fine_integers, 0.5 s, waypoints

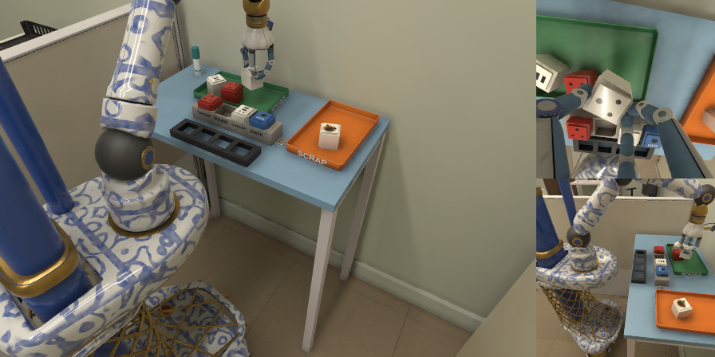R 581 125 998, 1 1 -100, -19 -98 -1, 34, tips 0 -58 146, 5 7 145, -6 7 144. Base. Camera -185 -598 1527, 55 49 -67, 66 -75 0
58062,12467,99838,-31176,2934,-180,3384,0,-5774,14602,469,671,14476,-597,651,14422,0,0,0

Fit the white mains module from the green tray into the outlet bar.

47695,13042,99910,-27677,14897,-163,3169,0,-1957,13810,-2032,-1828,11876,1803,-1649,12022,7,0,0
